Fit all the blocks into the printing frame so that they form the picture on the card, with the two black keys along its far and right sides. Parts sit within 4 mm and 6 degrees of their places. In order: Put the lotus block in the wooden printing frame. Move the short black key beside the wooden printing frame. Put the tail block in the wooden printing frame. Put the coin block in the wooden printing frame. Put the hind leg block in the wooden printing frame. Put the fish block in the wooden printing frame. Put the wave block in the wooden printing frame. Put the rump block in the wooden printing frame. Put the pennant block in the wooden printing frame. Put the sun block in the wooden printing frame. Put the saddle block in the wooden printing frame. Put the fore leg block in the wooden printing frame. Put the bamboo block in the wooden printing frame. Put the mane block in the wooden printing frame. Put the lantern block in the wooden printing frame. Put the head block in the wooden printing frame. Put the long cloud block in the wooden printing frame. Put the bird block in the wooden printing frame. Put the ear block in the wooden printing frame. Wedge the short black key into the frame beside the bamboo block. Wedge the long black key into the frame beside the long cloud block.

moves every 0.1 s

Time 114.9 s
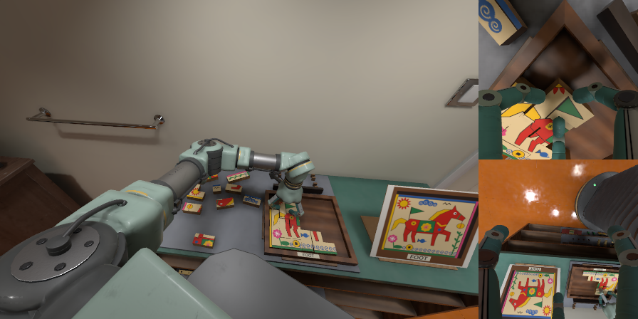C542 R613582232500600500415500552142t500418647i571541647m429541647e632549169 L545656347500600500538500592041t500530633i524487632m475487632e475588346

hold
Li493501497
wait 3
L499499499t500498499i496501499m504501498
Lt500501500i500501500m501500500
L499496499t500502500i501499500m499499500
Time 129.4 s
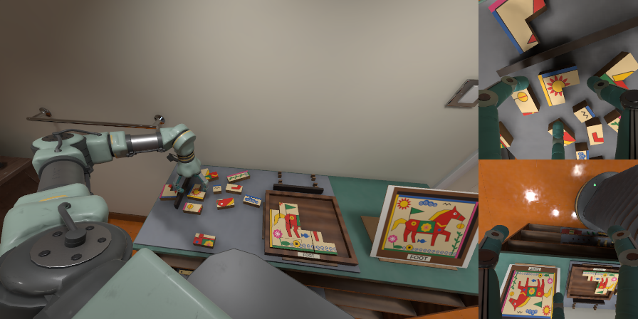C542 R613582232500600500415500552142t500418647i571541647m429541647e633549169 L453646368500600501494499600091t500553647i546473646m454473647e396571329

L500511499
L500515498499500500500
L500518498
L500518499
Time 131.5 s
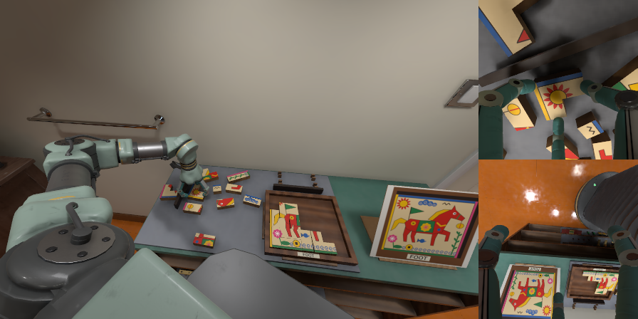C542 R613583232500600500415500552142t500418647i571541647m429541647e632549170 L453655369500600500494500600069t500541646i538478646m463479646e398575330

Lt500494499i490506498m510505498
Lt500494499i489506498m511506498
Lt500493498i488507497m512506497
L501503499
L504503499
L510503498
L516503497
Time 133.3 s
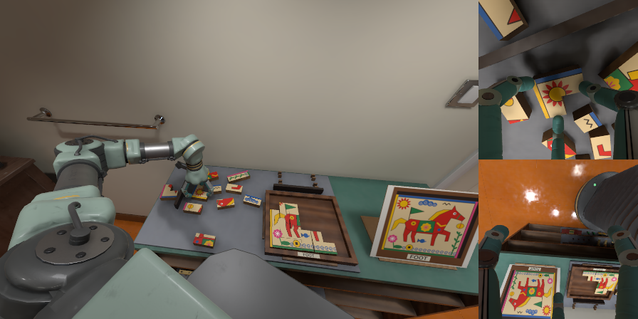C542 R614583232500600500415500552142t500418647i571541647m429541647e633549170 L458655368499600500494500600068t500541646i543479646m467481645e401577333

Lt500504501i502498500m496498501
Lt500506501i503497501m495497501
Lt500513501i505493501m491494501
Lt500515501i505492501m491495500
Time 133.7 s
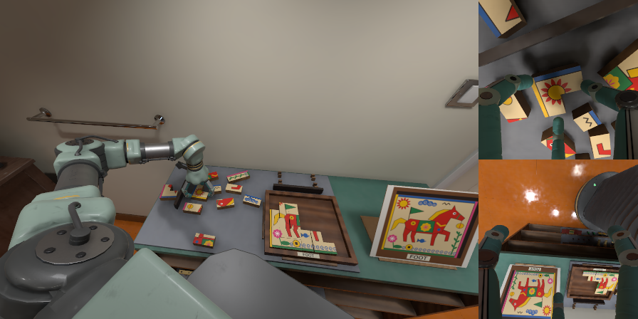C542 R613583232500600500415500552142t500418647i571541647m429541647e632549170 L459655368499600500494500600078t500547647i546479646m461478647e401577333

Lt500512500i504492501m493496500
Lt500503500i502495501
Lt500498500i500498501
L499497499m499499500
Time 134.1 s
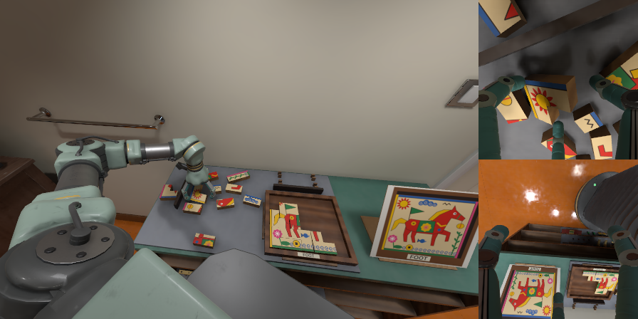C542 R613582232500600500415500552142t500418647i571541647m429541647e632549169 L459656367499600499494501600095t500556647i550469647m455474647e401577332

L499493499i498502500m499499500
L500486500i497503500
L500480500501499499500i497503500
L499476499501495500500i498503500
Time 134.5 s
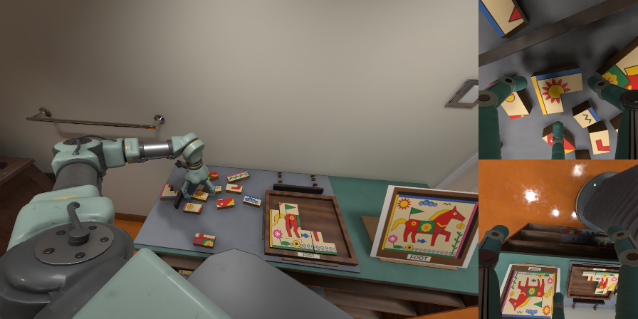C542 R613582232500600500415500552142t500418647i571541647m429541647e633549169 L459653368500600500494500600092t500554647i547471647m454473647e401576332

L498475498500489500500
L498480498500478500500
L497486498500466500500t500497500i497502500m503502500
L496493497500454500500t500489499i490506498m510506497
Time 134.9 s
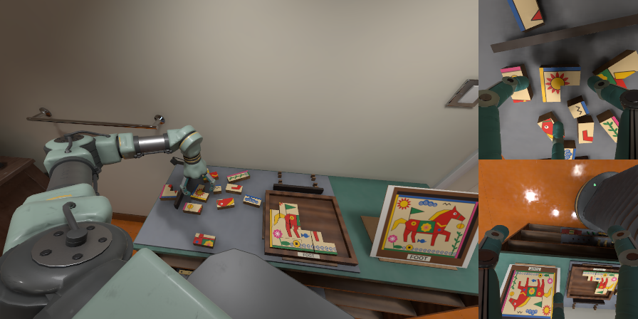C542 R613582232500600500415500552142t500418647i571541647m429541647e632549169 L458646367500600500472500596090t500553647i546473647m454474647e399573331

L495496496500448500500t500489498i490506497m510506496
L495498496500448500500t500489494i490506493m511506492e498501498
L496499496500453500500t500490490i490506488e498501498
L497499498500464500500t500491491i496503494m505503494e499501499
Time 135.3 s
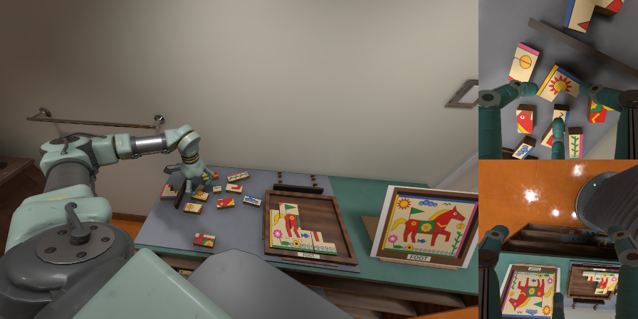C542 R613582232500600500415500552142t500418647i571541647m429541647e633549169 L457645366500600500423500563060t500539641i532481640m468481640e398573330

L498499498500476499500t500496495i496502494m504502494
L499499499500488500500m503502495
L500499499500495500500t500500499
Lt500499498
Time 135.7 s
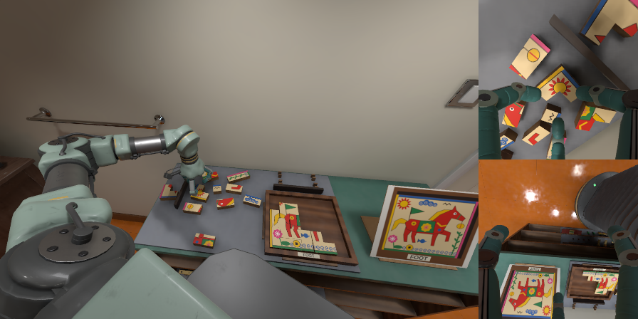C542 R613582232500600500415500552142t500418647i571541647m429541647e633549169 L456645366500600500411500545050t500534636i528483634m472484634e397574330

Lt500498500i498501499m502501499
Lt500498502i495503498m505503498
L499499499t500499499i501500500m499500500
L498502499500501500500i502499501m498499501
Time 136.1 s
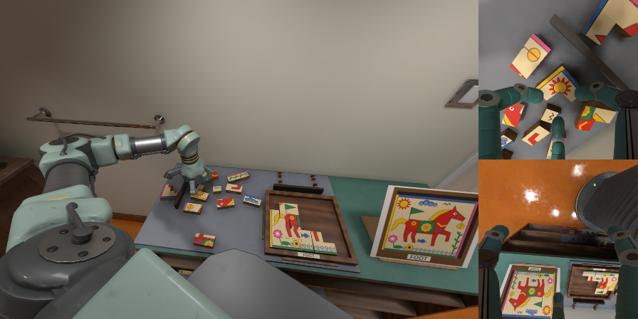C542 R613582232500600500415500552142t500418647i571541647m429541647e633549169 L457645366500600500411500545045t500532636i526485633m474485632e397574330

L497507499500502500500
L496514499500504500500
L495520499500505499500
L495523499500505499500
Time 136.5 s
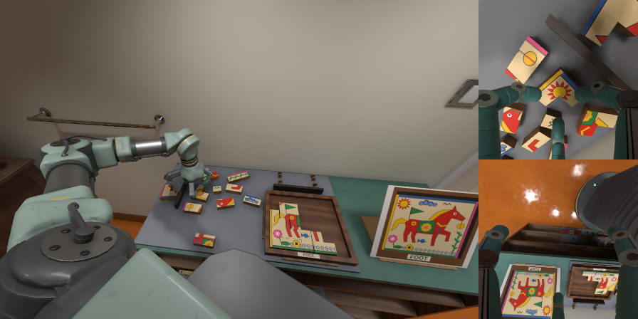C542 R613582232500600500415500552142t500418647i571541647m429541647e633549169 L455649366500600500412500548049t500532633i528484634m472484634e397575329

L495523499500503500500
L497520499500502500500
L498516499
L499511499
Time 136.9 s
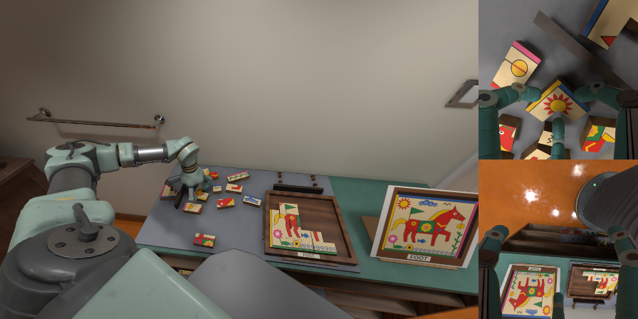C542 R613582232500600500415500552142t500418647i571541647m429541647e633549169 L454657366500600500414500551049t500532633i528484634m472484634e398578329

L500507499
hold
L500501499
hold
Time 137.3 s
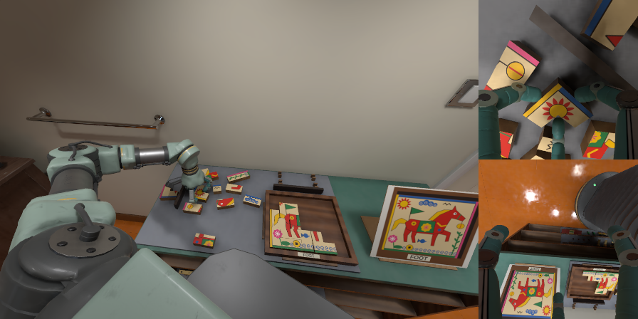C542 R613582232500600500415500552142t500418647i571541647m429541647e633549169 L454659366500600500414500551049t500532633i528484634m472484634e398579329

Lt500496499i497502499m504502499
Lt500489499i490506499m510506499
hold
Lt500504500i498501499m501500499
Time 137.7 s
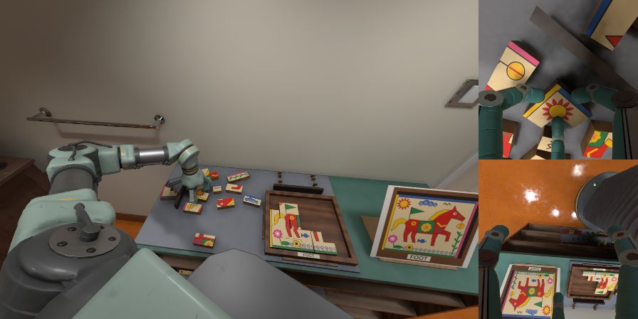C542 R613582232500600500415500552142t500418647i571541647m429541647e633549170 L454659366500600500414500551040t500527634i524486635m475485635e398579329

Lt500496498i497502497m504503497
Lt500493496i494503495m507504495
Lt500491497i493504496m508504496
hold
Li492504496m508506495
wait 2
L500496499
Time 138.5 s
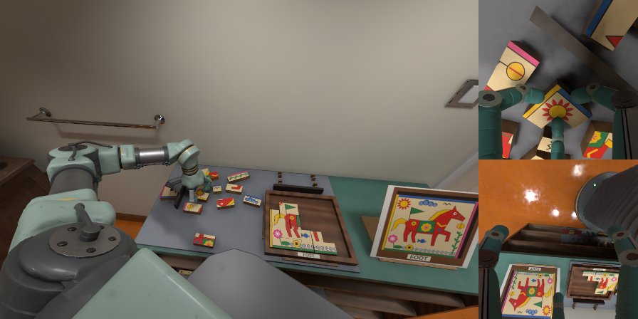C542 R613582232500600500415500552142t500418647i571541647m429541647e633549169 L454659366500600500414500551040t500527633i524486633m475485633e398579329

L500492499m509506495
L500484499
L501477500500501500500
L506472499500503500500
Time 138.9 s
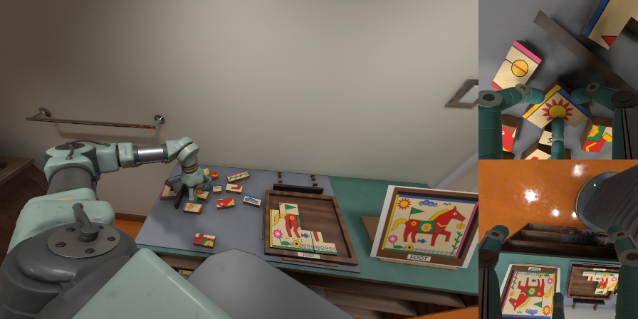C542 R613582232500600500415500552142t500418647i571541647m429541647e633549169 L455655366500600500414500551040t500527634i524486633m475485633e397577329

L515472498500508500500
L531477496500515500500
L548484494500523500500
L564491493500531500500
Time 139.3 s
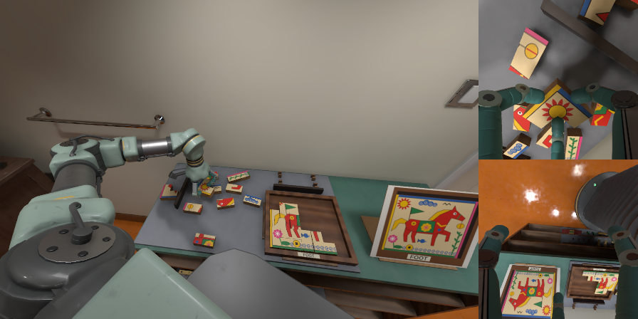C542 R613582232500600500415500552142t500418647i571541647m429541647e633549170 L463647365500600500423500563040t500527634i524486633m475485633e402577333

L574495492500536500500e556512532
L579497491500539500500
L580498491501539500500
L580499490501539500500
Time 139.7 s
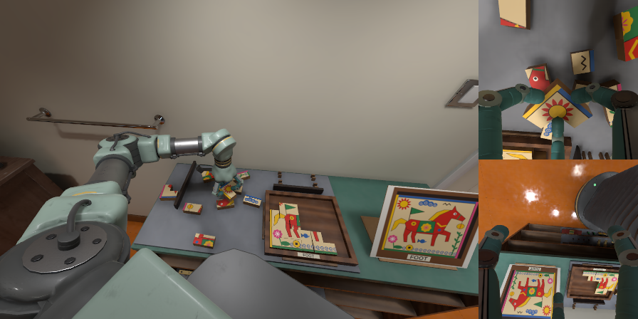C542 R613583232500600500415500552142t500418647i571541647m429541647e632549169 L489647362500600499458500591040t500527634i524486633m475485633e422581343

L580498490501539499500
L580498490500539499500
L579498491500538499500
L573498492500536500500
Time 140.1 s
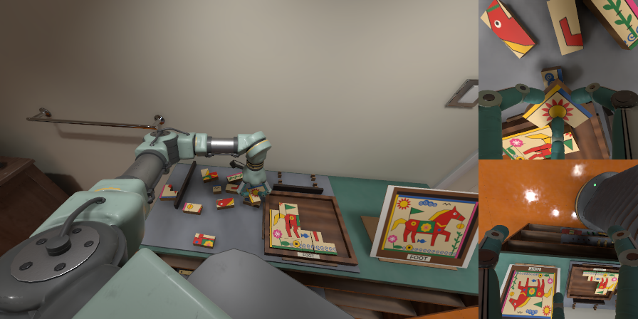C542 R613583232500600500415500552142t500418647i571541647m429541647e632549169 L517647359500600500503500600040t500527634i524486633m475485633e448581350

L564498493501532500500
L547498494500524500500
L531498496500516499500
L515498498
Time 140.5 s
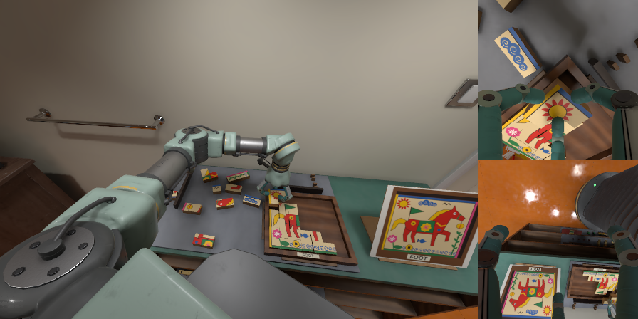C542 R613583231500600500415500552142t500418647i571541647m429541647e632549169 L536647357499600499535501594040t500527634i524486633m475485633e466580350

hold
hold
hold
hold
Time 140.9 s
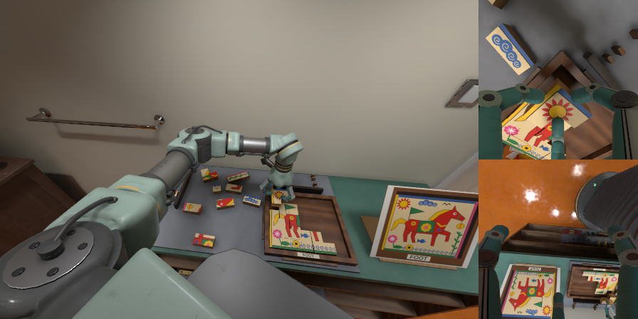C542 R613583232500600500415500552142t500418647i571541647m429541647e632549169 L538646357500600500537500593040t500527634i524486633m475485633e468580350

hold
Lt500492495i491503496
L498499500
L497499500
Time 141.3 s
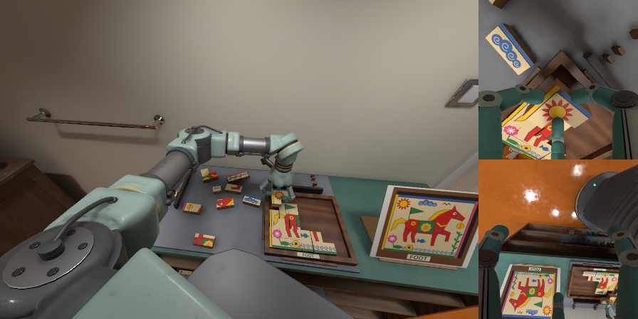C542 R613583232500600500415500552142t500418647i571541647m429541647e632549169 L538646357500600500537500593040t500527633i524485633m475485634e468580350

hold
hold
hold
L499500501501502500500
L498502503501503500500
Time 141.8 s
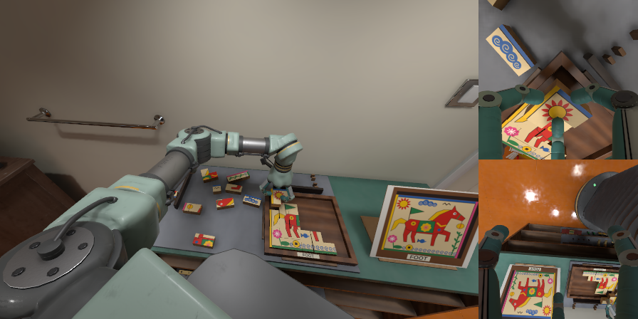C542 R613583232500600500415500552142t500418647i571541647m429541647e632549169 L537647358500600500538500593040t500527633i524485633m475485634e467580350

L498507503
L498511502
L499514500
L499514499
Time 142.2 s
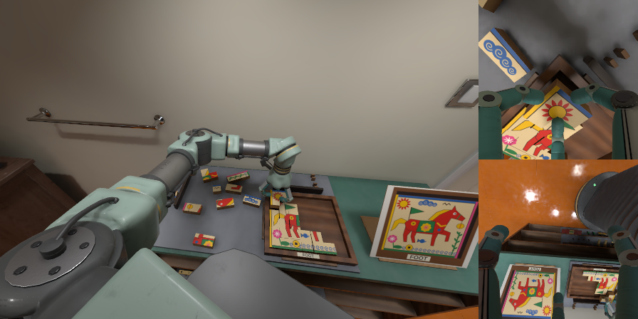C542 R613583232500600500415500552142t500418647i571541647m429541647e632549169 L537651358500600500539500592040t500527633i524485633m475485634e468581349

L499512499
L498511499
L499507499t500493497i492505497m510505495
L498505498
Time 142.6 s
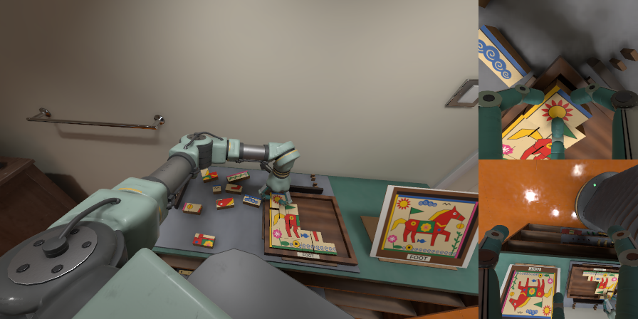C542 R613583232500600500415500552142t500418647i571541647m429541647e632549169 L537655358500600500539500592040t500527633i524485633m475484634e468584348

L497502498
L497501497
L497500498
hold
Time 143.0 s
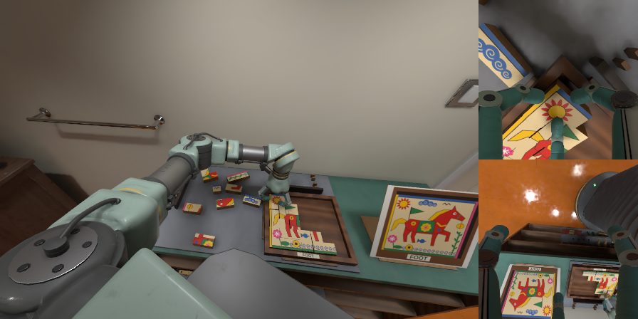C542 R613583232500600500415500552142t500418647i571541647m429541647e632549169 L537655358500600500539499592040t500526633i524485634m475484634e468585348

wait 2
Lt500496498i496502498m505503497
Lt500500499i499500500m501500500
L498497499t500502500i501499500m499499500
L498493499t500503500i503498500m497498500
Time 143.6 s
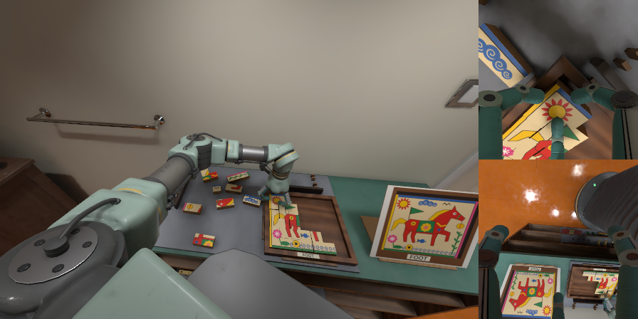C542 R613583232500600500415500552142t500418647i571541647m429541647e632549169 L537655358500600500539500592041t500527633i524485634m475484633e467585348

L493487499500499500500t500504501i504498500m496497502
L485481498500497500500t500504501i504498501
L469477495500494500500i503499500m499500500
L455476493500490500500t500502500i501500500m500501499
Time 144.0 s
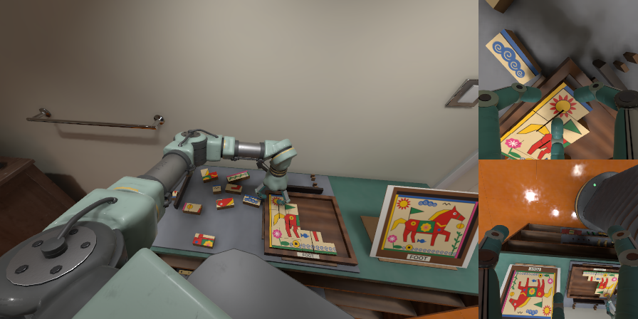C542 R613583232500600500415500552142t500418647i571541647m429541647e632549169 L532650357500600500537500593050t500532634i528483634m471482635e462582350

L440480489499487500500
L431486487499485500500t500500499m500501500
L425493484499483500500t500498499i497502499m503503499
L424497482500483500500t500499500i500501500m500501500
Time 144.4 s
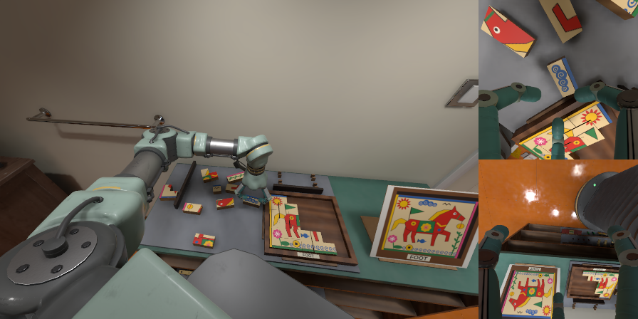C542 R613583232500600500415500552142t500418647i571541647m429541647e632549169 L511645353500600500520500598049t500532633i528483634m472484634e440579349

L424499479499483501500t500499500i497502499m503502499
L424499478500483501500t500497499i495503498m505503498
L424499477499483501500t500495498i493504497m507504497
L424499475500483500500t500501500i502499500m498499500
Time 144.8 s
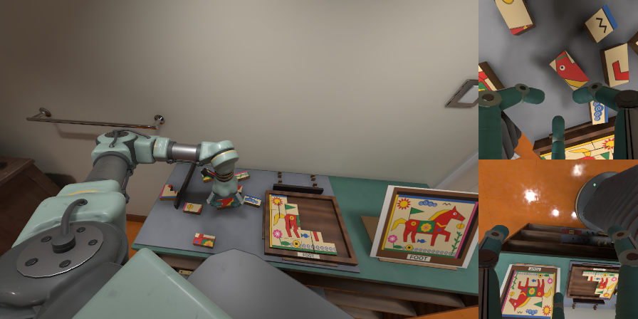C542 R613583232500600500415500552142t500418647i571541647m429541647e632550169 L485645346500600501500499600039t500529632i523486632m477487632e415577341

L424499473499483500500
L424499471500483500500
L423499470499483500500i502499500
L423499468500483500500
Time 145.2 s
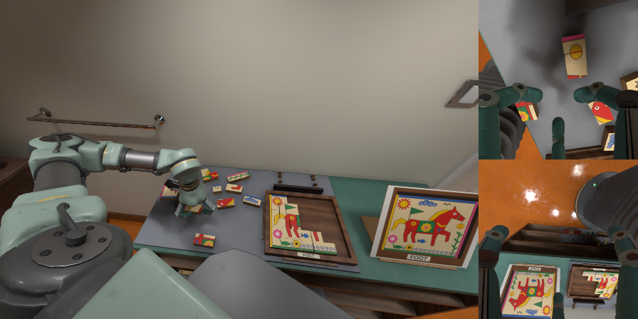C542 R613583232500600500415500552142t500418647i571541647m429541647e633549169 L459645336500600500479500598046t500531633i527484633m473485633e391569325

L423498466500483500500
L423498464500483500500
L423498462499484500500e467445436
L424499462499484500500
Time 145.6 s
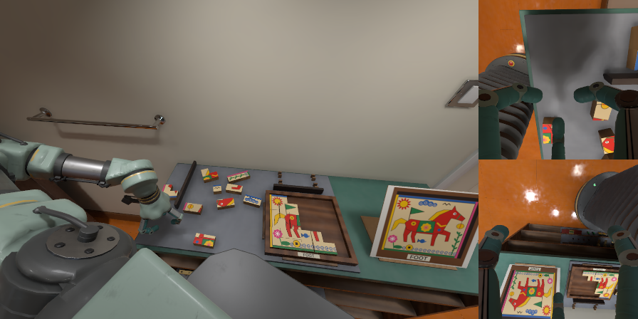C542 R614583232500600500415500552142t500418647i571541647m429541647e633549170 L432645325500600500460500592047t500531633i527484632m473484633e375550304

L430499463500485500500
L437499466500486500500
L453498473500489500500
L468499482500493501500
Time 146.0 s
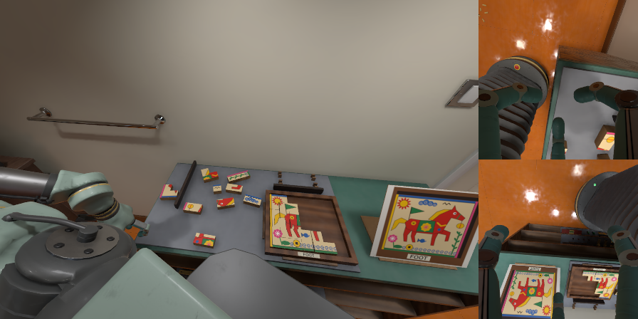C542 R614582232500600500415500552142t500418647i571541647m429541647e633549170 L410645313500600500445500583047t500531633i527484632m473484633e371535285

L484499491
hold
L498499499500500500500
hold
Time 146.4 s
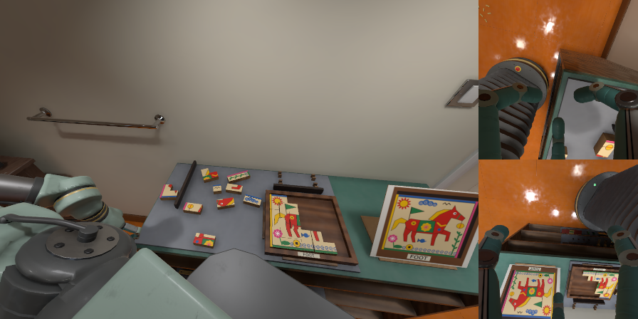C542 R614582232500600500415500552142t500418647i571541647m429541647e633549170 L406645311500600500443500582047t500531633i527484632m473484633e370533282

hold
B500499499
B503493494
B508481484
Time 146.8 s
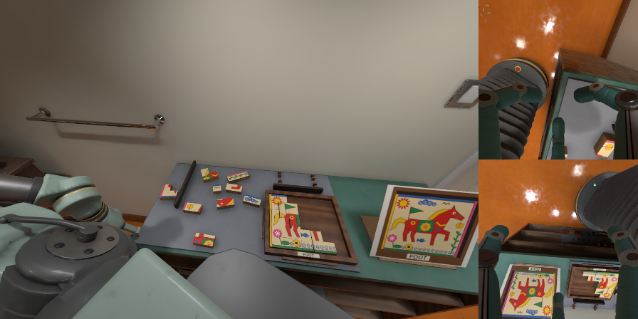C542 R614582232500600500415500552142t500418647i571541647m429541647e634549170 L406645311500600500443500582047t500531633i527484632m473484633e371532282

B514467471
B519454461
B523445453
B524440450
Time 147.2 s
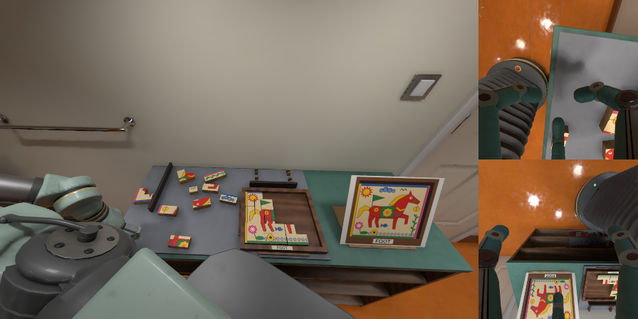C542 R615582232500600500415500553142t500418647i571541647m429541647e634550169 L407645311500600500443500582047t500531633i527484632m473484633e372532282

B524440449
B522445452
B520453458
B515463468
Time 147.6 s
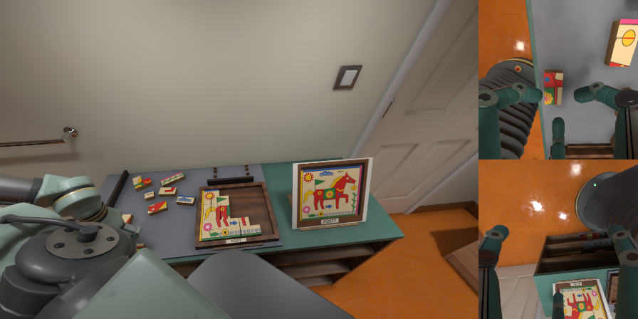C542 R613583232499600500415500552142t500418647i571541647m429541647e631549170 L405644311499600500443500582047t500531633i527484632m473484633e368532282

B510476480
hold
hold
hold
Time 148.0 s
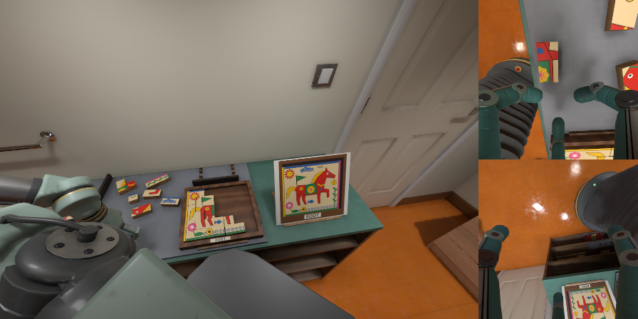C542 R612583232500600500415500552142t500418647i571541647m429541647e631549171 L405644311499600500443500582047t500531633i527484632m473484633e369532282

hold
hold
hold
hold
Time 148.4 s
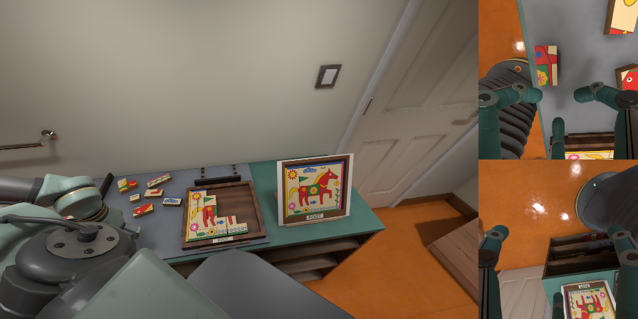C542 R614582232500600500415500553142t500418647i571541647m429541647e633549170 L406645311500600500443500582047t500531633i527484632m473484633e371533282

hold
hold
hold
hold
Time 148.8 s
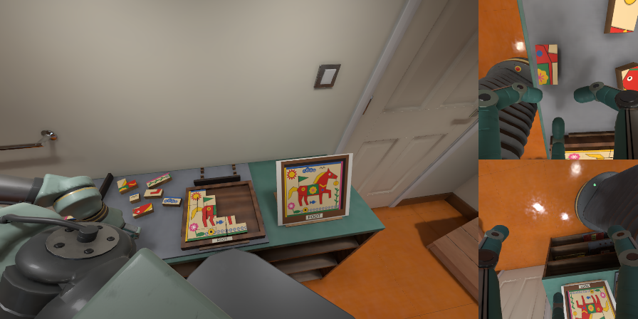C542 R614582232500600500415500552142t500418647i571541647m429541647e633549170 L406645311500600500443500582047t500531633i527484632m473484633e370533282

hold
L498503497
L496507494
L490515489
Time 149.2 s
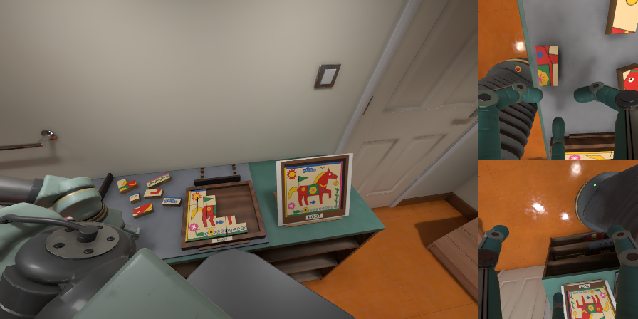C542 R614582232500600500415500552142t500418647i571541647m429541647e633549170 L405646310500600500443500582047t500531633i527484632m473484633e370533282

L487520486500499500500
L487523487
L491523490
L495520494
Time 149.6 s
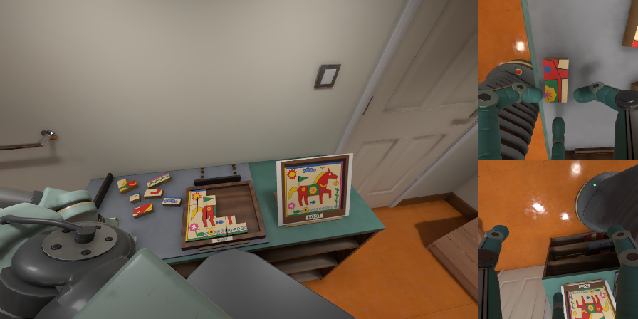C542 R614582232500600500415500552142t500418647i571541647m429541647e633549170 L402653307500600500442500581047t500531633i527484632m473484633e370537283

L498516497
L499511499
L500508499
L500504499
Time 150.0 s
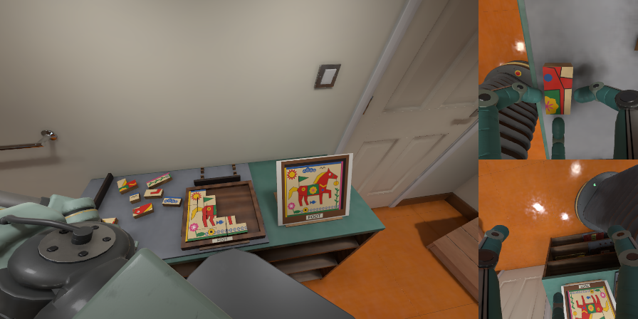C542 R614582232500600500415500552142t500418647i571541647m429541647e633549170 L401658306500600500442500581047t500531633i527484632m473484633e369540285

hold
hold
Lt500497500i496502500m504502500
Lt500489500i490506500m511506500
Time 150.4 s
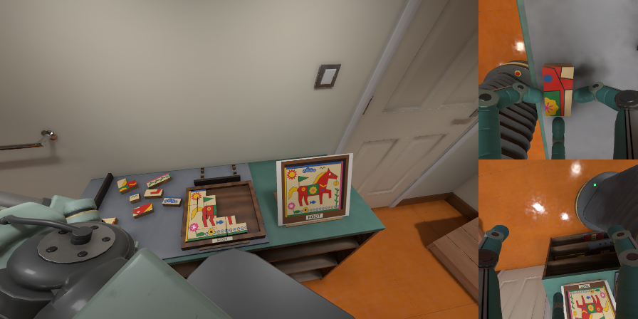C542 R614582232500600500415500552142t500418647i571541647m429541647e633549170 L401659306500600500442500581043t500530633i525485633m474485633e369541285

Li490506500
Lt500499499i500500499m501500499
Lt500497497i496503496m501501497
Lt500495495i494505494m504503495
